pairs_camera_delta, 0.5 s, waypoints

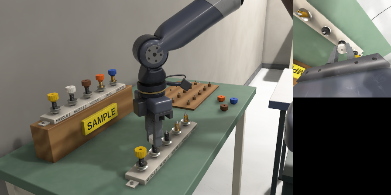R 19 105 713, 5 94 35, 45 29 -84, 25. Base. Camera 410, -5 -94 -35

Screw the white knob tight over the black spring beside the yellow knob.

position x=-1 y=+1 z=+0 rotation rx=-0.1 ry=-0.9 rz=-0.3 grip=+15 | base forward=+0 left=+0 turn_left=+0.0
